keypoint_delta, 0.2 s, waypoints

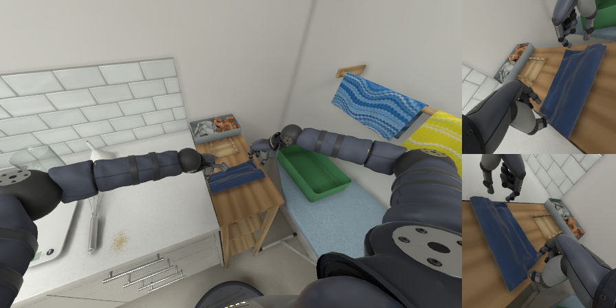R 116 545 486, 0 100 0, -78 0 62, 17, tips 15 25 124, 16 70 125, 6 44 75, -10 40 66, -22 40 59. L -86 545 414, 0 100 0, -22 0 -98, 17, tips 15 -24 124, 15 -69 125, 7 -43 75, -10 -40 66, -21 -39 59. Base. Head -20 46. Camera 1510, 0 72 70, 100 0 0

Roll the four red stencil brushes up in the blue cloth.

R502499496497500495503501502t500500500i500500500m500500500r500500500l501500499 L502499494504500495496500506t500500500i500500500m499500500r500500500l500500501 B500500500
